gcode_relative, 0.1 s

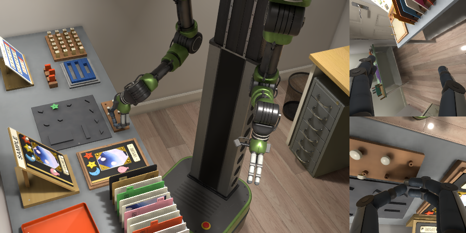R 337 -306 16, 29 -8 -95, 21 98 -2, 2, tips 0 -10 130, 12 10 131, -12 7 130. L 404 374 240, 69 32 -65, -59 -28 -76, 126, tips 0 75 145, 12 -74 147, -12 -74 147. Base. Camera 1414 688 1434, -62 -40 -68, -60 80 8

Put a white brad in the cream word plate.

T1 G91 G1 X0.0 Y0.0 Z0.0 A0.0 B0.0 C0.0 S0.0
